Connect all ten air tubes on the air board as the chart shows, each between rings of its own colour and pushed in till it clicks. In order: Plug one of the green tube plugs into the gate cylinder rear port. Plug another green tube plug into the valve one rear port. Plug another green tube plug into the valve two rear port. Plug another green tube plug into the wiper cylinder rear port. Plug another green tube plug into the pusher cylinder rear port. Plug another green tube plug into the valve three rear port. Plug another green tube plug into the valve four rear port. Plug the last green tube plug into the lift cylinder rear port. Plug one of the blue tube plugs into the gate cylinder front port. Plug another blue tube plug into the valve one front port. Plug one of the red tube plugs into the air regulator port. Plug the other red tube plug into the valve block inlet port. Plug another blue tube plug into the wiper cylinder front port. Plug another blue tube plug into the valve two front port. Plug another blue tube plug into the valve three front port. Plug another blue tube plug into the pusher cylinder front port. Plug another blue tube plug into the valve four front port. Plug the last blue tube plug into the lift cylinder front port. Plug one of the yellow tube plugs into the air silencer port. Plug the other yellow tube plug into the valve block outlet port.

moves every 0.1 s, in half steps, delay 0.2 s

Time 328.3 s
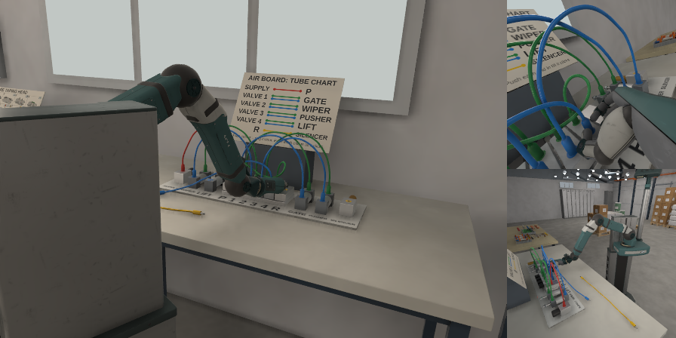C517 R519612562501544590600497501011t518529608i517565608m506544568e457520474

R473474449500502500500i500499500
R461470441
R446466439498500499500
R419466463491490499500
R397470496483482497500
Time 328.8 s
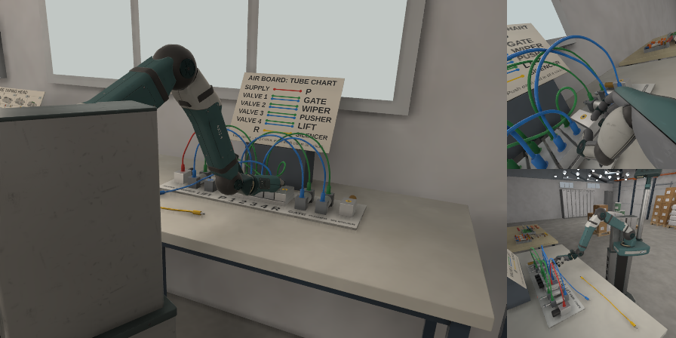C517 R512605547503544590600497498009t518529607i518564608m506543574e453506466

R384478514477474496500
R379488518475472494500
R380502521478470494500
R380518521478470494500
R383532520479468492500
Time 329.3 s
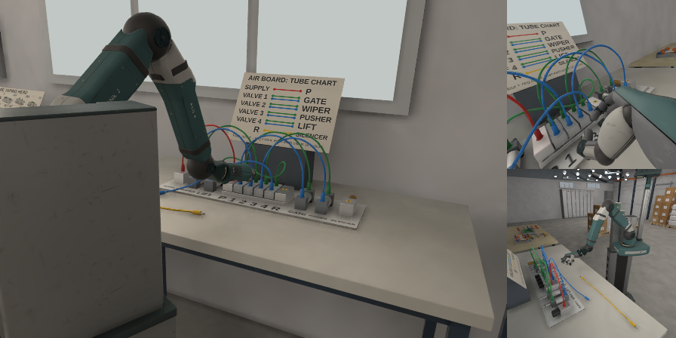C517 R484600545489559580598494518009t518529607i518564608m506543574e438494463

R387540516479470492500
R403538514483474494500
R423530507487480494500
R456518504492488498500
R482506503
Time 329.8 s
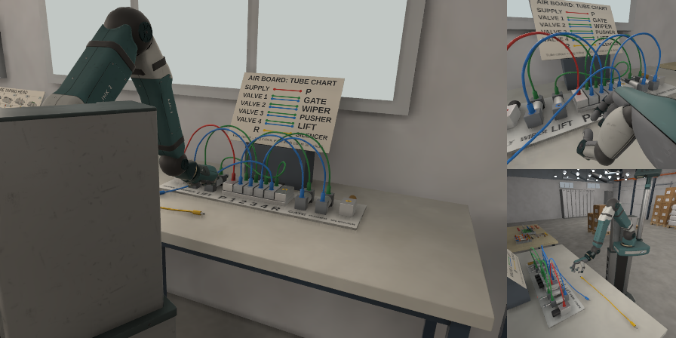C517 R454610548474574562589493545009t518529607i518564608m506543574e430494468

hold
hold
hold
hold
B499500503
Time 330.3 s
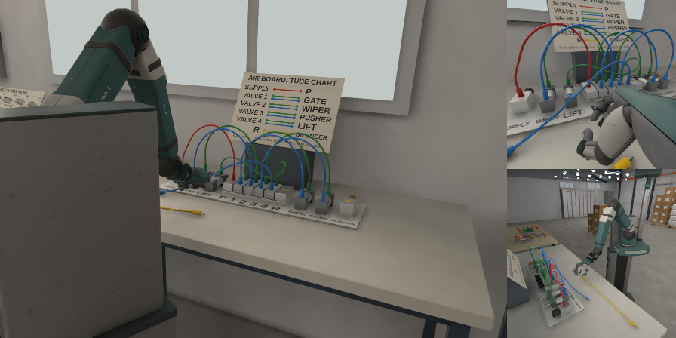C517 R452610548473575561588494547009t518529607i518564608m506543574e429494469

B499500510
B500500520
R497500501 B500500530
B500500540
B500500550
